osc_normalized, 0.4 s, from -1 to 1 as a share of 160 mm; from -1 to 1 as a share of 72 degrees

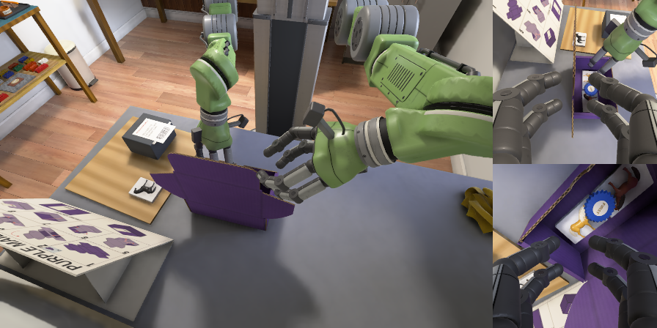R 569 -56 115, 23 -7 -97, 62 78 9, 31, tips 19 -24 147, 18 24 146, -18 24 147, -18 -23 146. L 655 120 298, 1 -77 -64, -100 -4 3, 30, tips 18 23 146, 18 -23 146, -18 -23 146, -18 23 146. Base. Camera 896 163 645, -55 -21 -81, -30 95 -4

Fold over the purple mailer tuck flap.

[-0.025, -0.223, 0.008, -0.079, -0.091, 0.412, 0.54, 0.000, 0.007, 0.003, 0.000, -0.001, -0.001, 0.000, -0.002, -0.001, 0.000, -0.016, 0.000, -0.002, -0.004, 0.006, 0.000, 0.000, 0.000, 0.53, 0.000, 0.000, 0.000, 0.000, 0.000, 0.000, 0.000, 0.000, 0.000, 0.000, 0.000, 0.000, 0.000, 0.000, 0.000]
